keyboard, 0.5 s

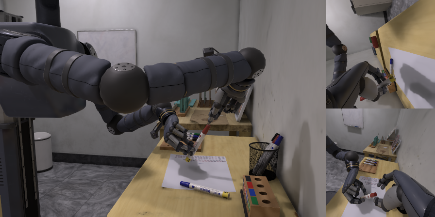R 148 156 801, -40 88 24, 35 -9 93, 28, tips 15 25 124, 24 68 125, 6 69 125, -10 40 66, -21 39 60. L 89 268 833, 77 47 -43, 49 0 87, 10, tips 15 -31 124, 24 -56 125, 7 -57 125, -10 -43 56, -22 -41 51. Base. Camera 354, 0 16 99, 100 0 0

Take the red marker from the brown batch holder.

R> a15 f34 w8 i2 e1 x8 thumb 1 6 -1 index 0 -5 0 middle 0 -4 0 L> x10 thumb 1 -1 -1
